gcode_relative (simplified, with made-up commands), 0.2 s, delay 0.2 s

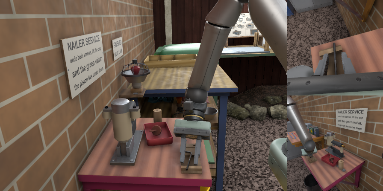R 399 25 22, 14 69 -71, 98 -20 -1, 30. Camera 429 643 441, 15 -94 -32, -99 -13 -6

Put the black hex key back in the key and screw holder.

G91 G1 X-0.8 Y-3.7 Z10.4
